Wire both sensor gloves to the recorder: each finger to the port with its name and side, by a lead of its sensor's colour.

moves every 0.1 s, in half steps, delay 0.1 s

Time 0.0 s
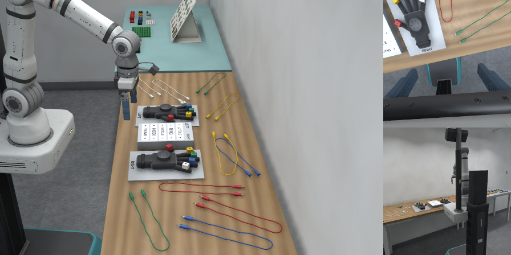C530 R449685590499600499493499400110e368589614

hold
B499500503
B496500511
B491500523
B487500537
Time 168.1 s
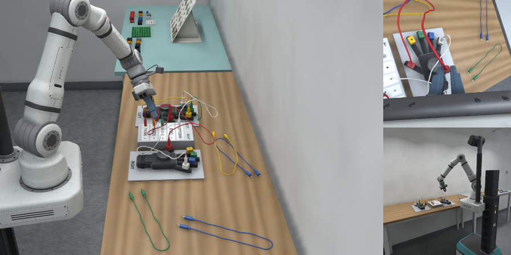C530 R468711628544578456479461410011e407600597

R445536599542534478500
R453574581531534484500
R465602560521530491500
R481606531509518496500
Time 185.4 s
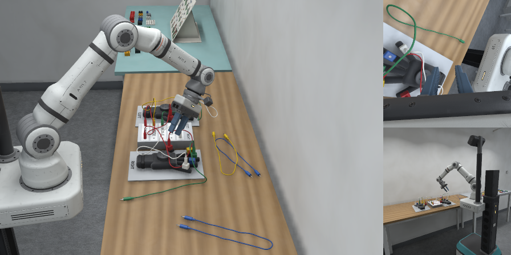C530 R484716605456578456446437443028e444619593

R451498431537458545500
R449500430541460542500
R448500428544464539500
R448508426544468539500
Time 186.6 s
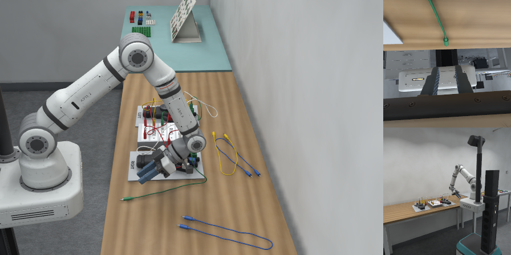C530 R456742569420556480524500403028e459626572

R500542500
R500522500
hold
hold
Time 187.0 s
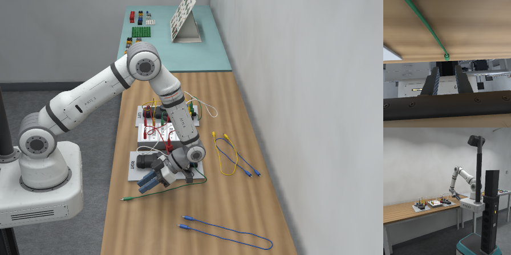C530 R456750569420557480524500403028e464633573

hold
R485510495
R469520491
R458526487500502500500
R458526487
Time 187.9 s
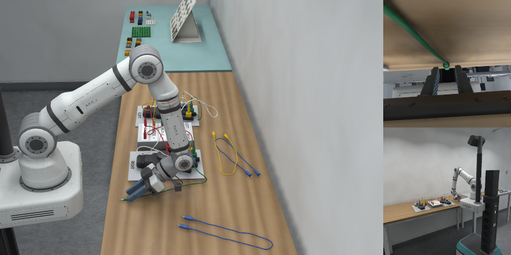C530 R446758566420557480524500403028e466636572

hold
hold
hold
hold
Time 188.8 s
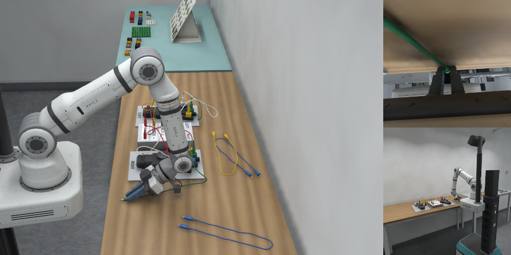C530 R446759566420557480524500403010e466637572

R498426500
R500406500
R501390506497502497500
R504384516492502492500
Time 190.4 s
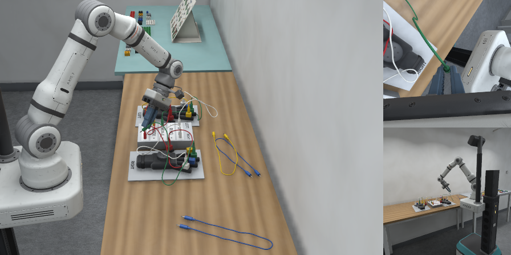C530 R460713612464579450448439441010e427607593

R522492585480546451500
R524494585484546450500
R524496587488546449500
R523504589489548451500
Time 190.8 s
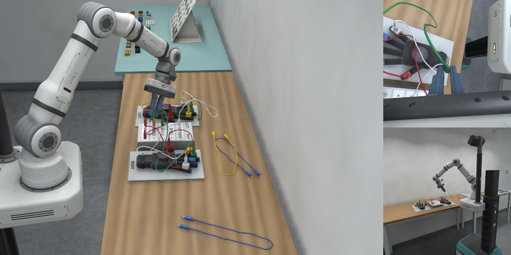C530 R466711630477583449413459472010e426611602

R523522589489548453500
R522544585488548458500
R518572568485544464500
R513594546485540471500
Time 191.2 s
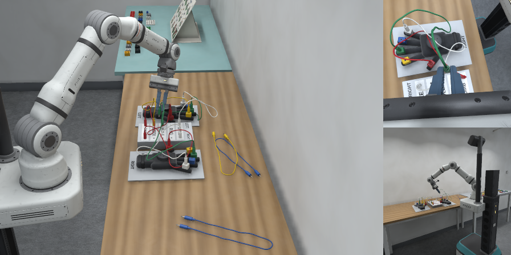C530 R471717649487584447401489508010e428621614

R506596525490524482500
R502586508
R500564500
R500544498
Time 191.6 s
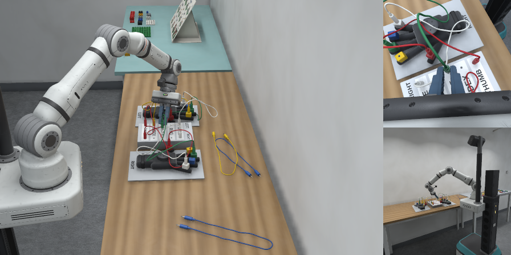C530 R472737654488581443403501523010e433636624

R500522500
hold
hold
hold
hold
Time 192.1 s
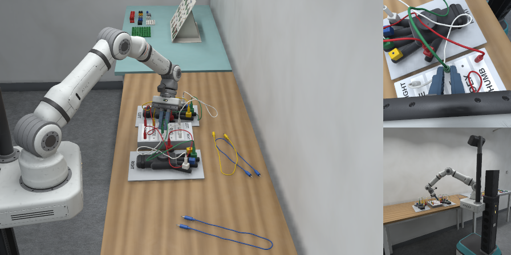C530 R472741654488582444403501522010e434639626

hold
R500502500
R500506500
R500510500
R500512500
R500510500
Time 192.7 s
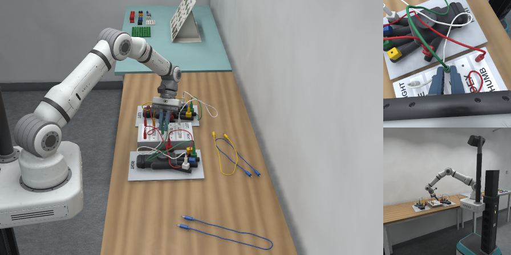C530 R472743654488582444403501522010e434640626

R500510500
R500510500
R500512500
R500512500
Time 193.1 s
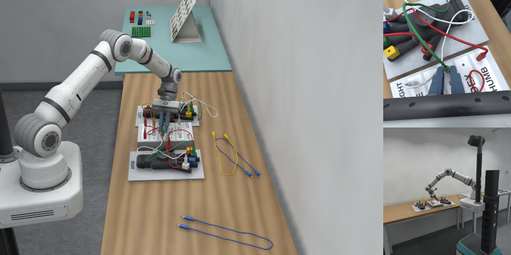C530 R472745654488582444403501522010e435641627

R500514500
R500514500
R500514500
R500518500
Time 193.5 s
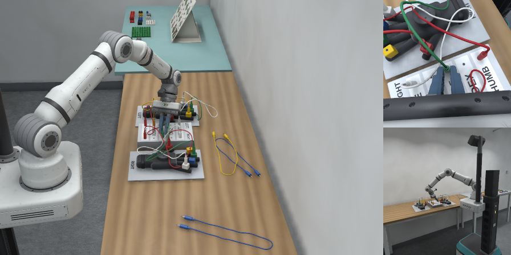C530 R472746654488581443403501522010e435643627

R500520500
R500520500
R500524498
R500528498
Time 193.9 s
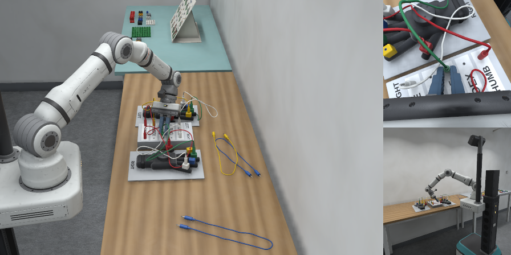C530 R472747654488581443403501522011e435644628

R500500502500500500500
R500498500502500500500
hold
hold
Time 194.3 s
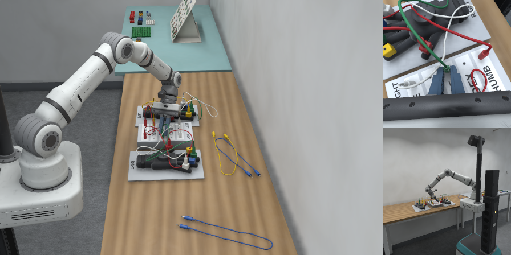C530 R472748654488581443403501522011e435644628

hold
hold
R500498500500500500517
hold
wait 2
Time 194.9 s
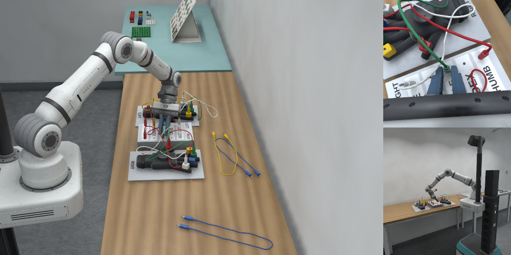C530 R472748654488581443403501522018e435643628

hold
hold
R501494504
R504476516
R505456530
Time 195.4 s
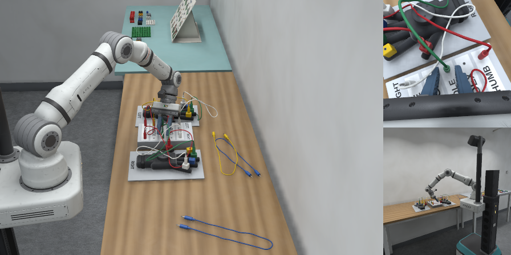C530 R472747654488581443403501522027e435643628

R509434545
R514414550502498501500
R522398542509494504500
R529398512512488509500
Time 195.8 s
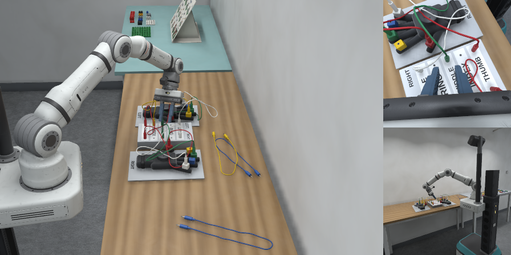C530 R474734663488582444402500522027e434643628

R534420453509486521500
R533450406503484532500
R529476380501482541500
R523492378503482547500
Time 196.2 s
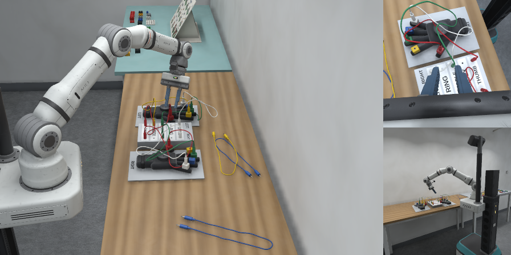C530 R481717655481583448402485512027e436634620

R521498378507482548500
R521498380513482548500
R522498382520482549500
R520498384524482548500
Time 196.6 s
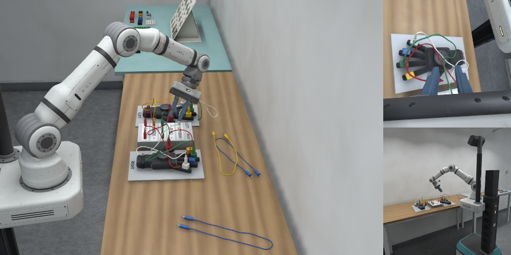C530 R485716629460576449412452497027e445628606

R521500386529484547500
R521500388535486543500
R523498388538488540500
R523498390544488537500
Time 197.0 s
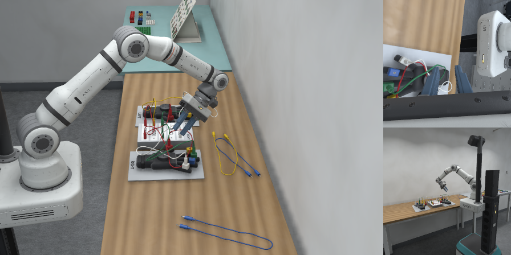C530 R489716604440569460435428474027e453627592

R523500390549490532500
R523500390552492527500
R524500392552492521500
R526500391553492516500
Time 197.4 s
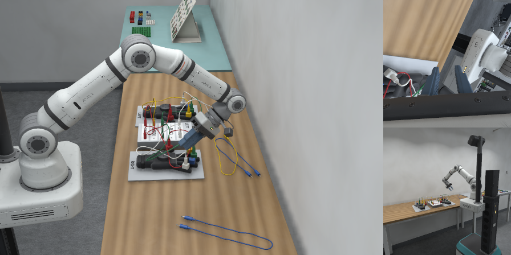C530 R494716580426564479455430444027e461629574

R527500389554494510500
R529502386554496504500
R529506386551496498500
R527518389548496495500
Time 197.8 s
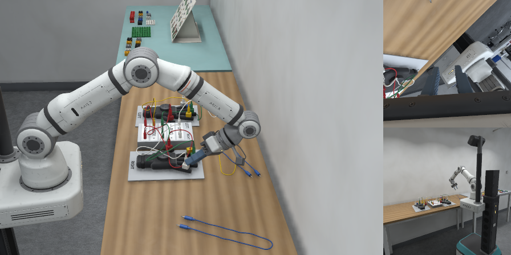C530 R499716556421562502463455419027e465632555

R527540395546496493500
R524566408542494496500
R517596434537492500500
R509610461529492501500
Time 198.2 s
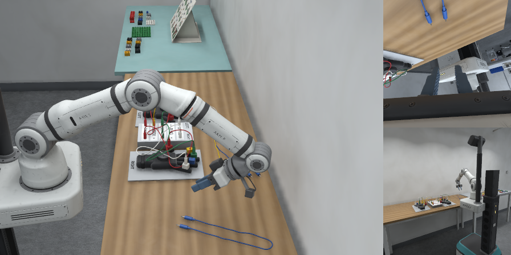C530 R505724533423561521464487408027e470643537

R504602483
R501582494504498499500
R500560500
R500538500
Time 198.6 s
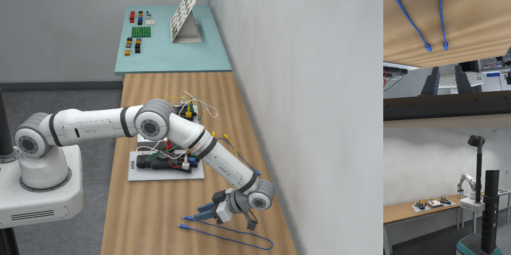C530 R506745528422557527467500406027e476661532

R498516500
hold
hold
hold
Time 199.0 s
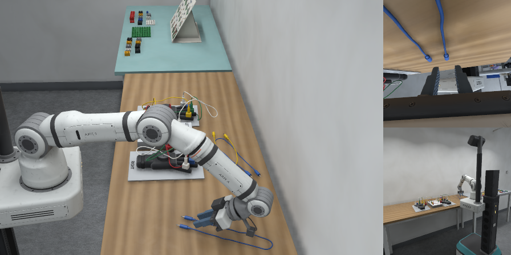C530 R506750528422557527467500405027e477664531

R485510506
R470522511
R460528513
R458528514498502500500
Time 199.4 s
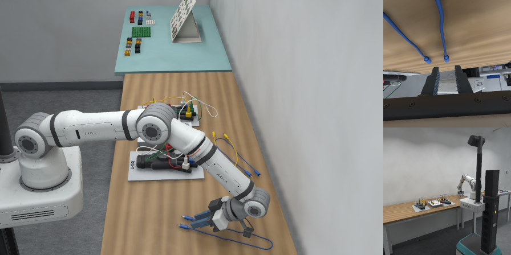C530 R503753529422557527467500405027e476663532

R468526512
R481522507
R492516502
R496510501500500500472
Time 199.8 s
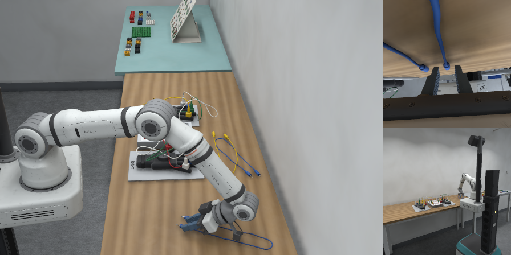C530 R496758532422557527467499406027e476660532

hold
hold
hold
hold
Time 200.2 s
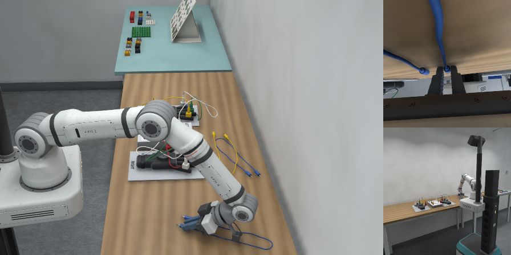C530 R496759532422557527467499406011e476661532

hold
hold
hold
R500480498
R498454500502498500500
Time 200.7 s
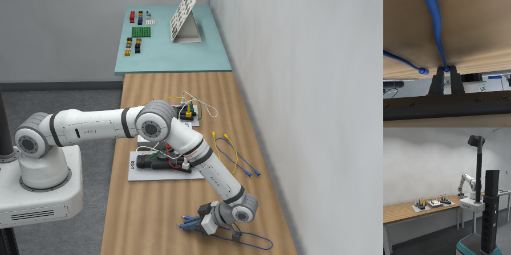C530 R495759532422557527467499406010e476661532

R499426506507494494500
R501412514514490491500
R503408528527476483500
R504416542538464477500
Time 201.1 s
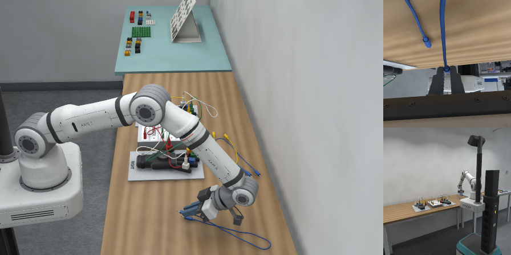C530 R496743534424559526473508404010e472650534

R503430555545456473500
R504444561547452474500
R504456563546450477500
R505466565546450477500
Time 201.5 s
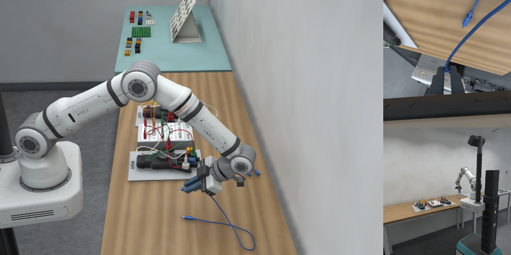C530 R497729545428566522510541409010e466635542

R503472565548448478500
R503476565546446479500
R503478565546446479500
R504478563546446479500
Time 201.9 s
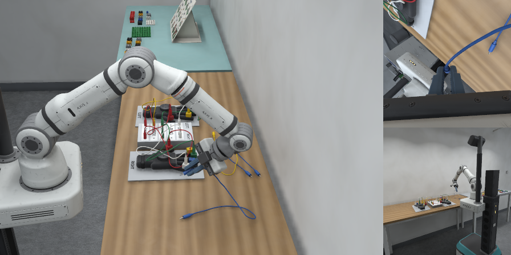C530 R498723560431570518549563440010e463628551

R504478561547446481500
R504480563545446481500
R504480563544446479500
R504478563544444479500
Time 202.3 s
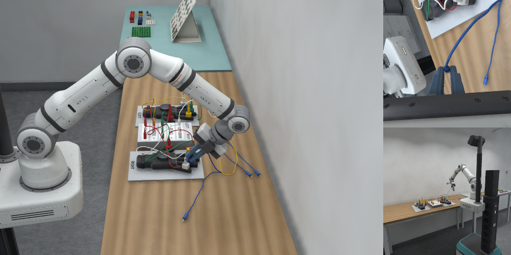C530 R499719573435575515574566488010e460624559

R504478563544444479500
R504480563542444480500
R505478565542442480500
R503480567542442480500
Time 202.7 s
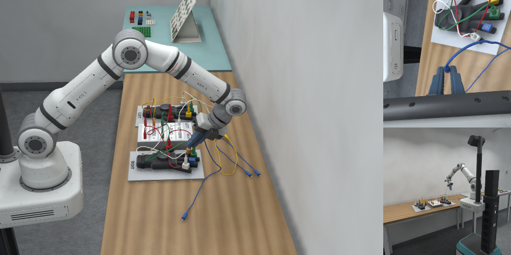C530 R500714587441580514577550540010e456621566

R504484571541442482500
R505490573539442483500
R503508575538440485500
R503530575537442489500
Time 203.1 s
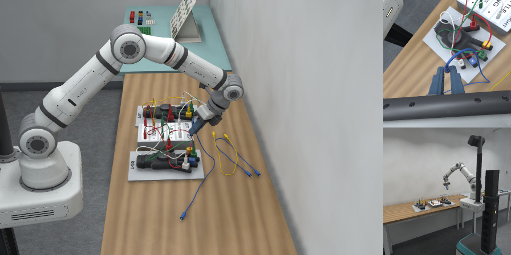C530 R502712602446583513554522581010e453620573

R502564561532450495500
R502592543525460500500
R501598520515478501500
R500588508
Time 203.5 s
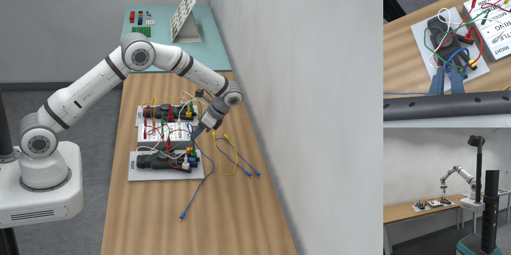C530 R502727614444582512524502597010e459629581

R498564500
R500542500
R500520500500500500500
R500506498
